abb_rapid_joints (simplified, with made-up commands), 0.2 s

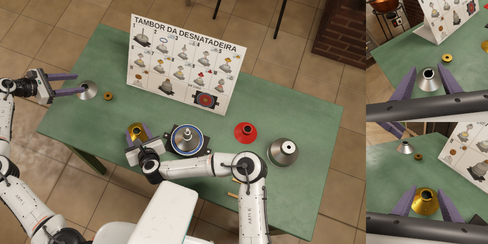R joints 95 -8 -114 97 -149 57 99, 482 212 45, 65 48 -59, 59 -81 0, 56. L joints 78 64 -87 44 -33 68 -85, 610 479 74, 54 -60 -59, -74 -67 0, 56. Torso joints 329. Camera 118 -45 1210, 35 7 -93, 22 -98 0
T_ROB_R: MoveAbsJ [95.4,-7.8,-114.0,96.8,-149.3,57.1,99.2], v10, fine, tool0;
T_ROB_R: g_MoveTo 56.3;
T_ROB_L: MoveAbsJ [78.3,64.1,-87.2,43.8,-33.2,67.6,-84.7], v10, fine, tool0;
T_ROB_L: g_MoveTo 56.3;
Set_torso [328.8];

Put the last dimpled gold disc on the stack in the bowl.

T_ROB_R: MoveAbsJ [95.1,-7.8,-114.1,96.9,-149.7,57.3,99.3], v20, fine, tool0;
T_ROB_R: g_MoveTo 16.3;
T_ROB_L: MoveAbsJ [78.2,64.1,-87.2,43.8,-33.2,67.6,-84.6], v10, fine, tool0;
